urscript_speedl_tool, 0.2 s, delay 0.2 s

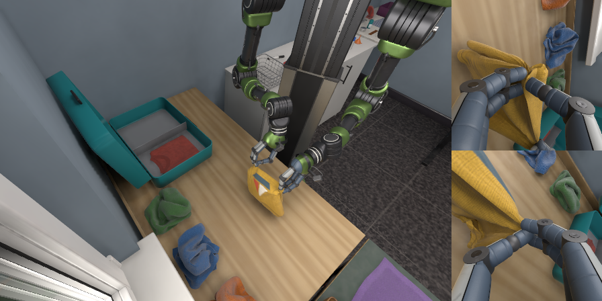R 148 744 557, -54 72 -43, -83 -55 13, 0, tips 0 -1 139, 12 2 143, -12 7 145. L 232 745 446, -55 72 -42, -69 -68 -25, 0, tips 0 6 140, 12 -9 144, -12 -9 145. Base. Camera 942, 3 77 64, 100 -3 0

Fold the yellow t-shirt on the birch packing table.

speedl(in_tool([0.011, 0.014, -0.008, -0.03, 0.02, 0.00]), a=5) # right
rq_move(255) # right
set_thumb([0.000, 0.000, 0.000]) # right
set_index([0.000, 0.000, 0.000]) # right
set_middle([0.000, 0.000, 0.000]) # right
speedl(in_tool([0.005, 0.015, -0.005, -0.09, -0.01, 0.00]), a=5) # left
rq_move(255) # left
set_thumb([0.000, 0.000, 0.000]) # left
set_index([0.000, 0.000, 0.000]) # left
set_middle([0.000, 0.000, 0.000]) # left
set_base([0.000, 0.000, 0.00])
